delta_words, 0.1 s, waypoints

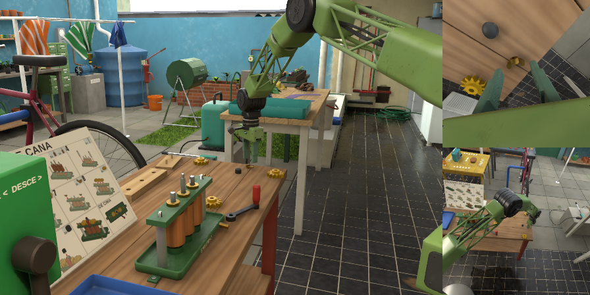R 115 489 1451, 1 100 0, -49 0 87, 52. Base. Camera 524, 0 29 96, 100 0 0

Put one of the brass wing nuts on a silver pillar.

R right 1 down 9 ccw 1 B500500500
